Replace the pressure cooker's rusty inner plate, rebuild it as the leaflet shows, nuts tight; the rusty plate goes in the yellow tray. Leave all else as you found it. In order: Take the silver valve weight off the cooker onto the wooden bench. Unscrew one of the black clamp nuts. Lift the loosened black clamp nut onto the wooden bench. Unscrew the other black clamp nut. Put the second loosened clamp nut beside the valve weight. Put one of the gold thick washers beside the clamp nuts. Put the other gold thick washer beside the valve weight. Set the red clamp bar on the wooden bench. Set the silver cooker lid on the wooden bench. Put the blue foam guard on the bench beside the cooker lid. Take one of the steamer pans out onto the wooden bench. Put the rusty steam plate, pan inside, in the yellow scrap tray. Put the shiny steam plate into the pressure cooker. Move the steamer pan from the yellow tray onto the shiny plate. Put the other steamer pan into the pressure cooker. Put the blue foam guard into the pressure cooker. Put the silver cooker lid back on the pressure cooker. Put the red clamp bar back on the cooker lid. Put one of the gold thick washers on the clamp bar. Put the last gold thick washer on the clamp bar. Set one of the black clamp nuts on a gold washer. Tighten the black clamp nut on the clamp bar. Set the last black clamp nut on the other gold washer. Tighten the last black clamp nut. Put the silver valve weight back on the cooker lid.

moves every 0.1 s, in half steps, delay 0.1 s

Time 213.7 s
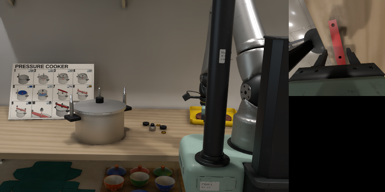C514 R564617541500600500518500598058e569472514

R548532498500486500500
R525518499500492500500
hold
R500500500
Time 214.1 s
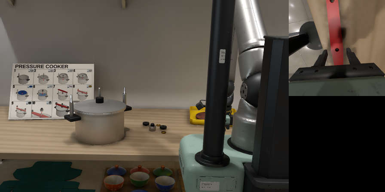C514 R576624541500600500508500600058e578476522

hold
R500502500
R500510500
R500520500
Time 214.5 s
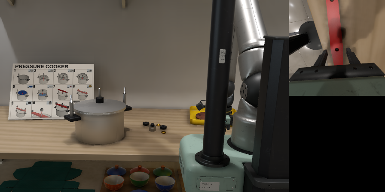C514 R576624541500600500508500600058e577477523

R499524501
R499520501
R500512500
R500506500
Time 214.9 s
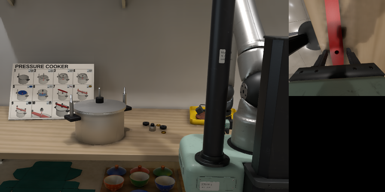C514 R575628541500600500508500600058e577480527

R501502501
hold
R500500500
R499500499500500500460
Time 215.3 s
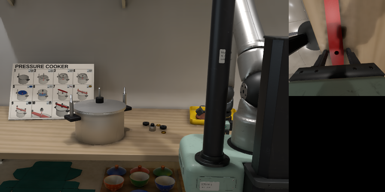C514 R576629541500600500508500600058e577481528

R500500500500500500460
R500500500500500500460
R500500500500500500490
R500500500500500500490
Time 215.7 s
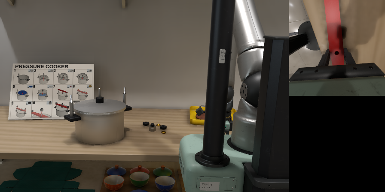C514 R576629541500600500508500600041e577481528

R500500500500500500490
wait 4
R499486501500498500500
R492470503500494500500
R468456508500490500500
R442446515500486500500
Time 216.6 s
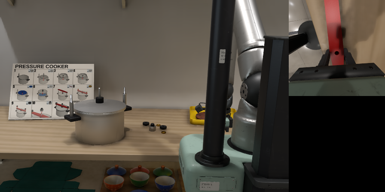C514 R574625541500600500505500600041e577478525

R426442521500484500500e454466444
R417440524500482500500
R410442526500484500500
R412444524500486500500
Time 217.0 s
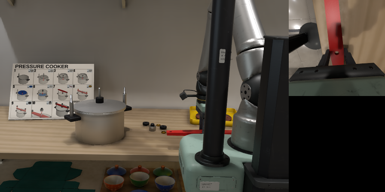C514 R557612546500600500493500600041e568471513

R412444524500486500500
R410444526500486500500
R410446526500486500500
R410448526500486503500
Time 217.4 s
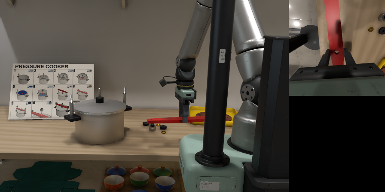C514 R537600551501600500482500598041e562468505

R410448526500486503500
R409448524500486500500
R407450526500486500500
R407452526501486501500
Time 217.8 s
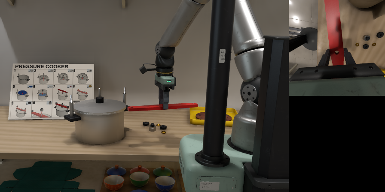C514 R517589557501600500472500596041e557469503

R407454526501486501500
R407454526500486500500e462522511
R406454527500486500500e457526514
R405456526500486500500
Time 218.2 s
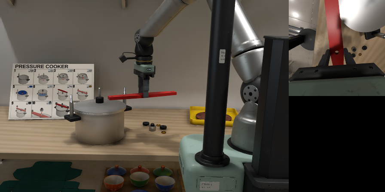C514 R497579563501600500461500592041e550472506

R405458526501486501500
R403462527500484503500
R402466529499484501500
R402474529500484500500
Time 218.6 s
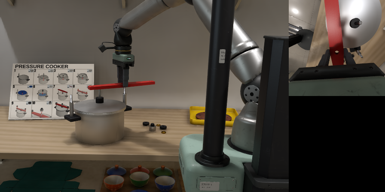C514 R475570568500600499451501587041e540480511

R403488527501482501500
R412502524501482501500
R437520518501484501500
R466532510501488501500
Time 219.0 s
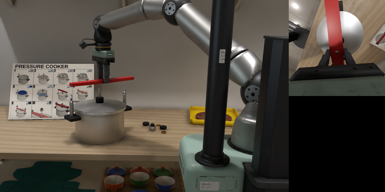C514 R455569574501600499440501580041e527496518

R487520505
hold
R500498500
hold
R500500500
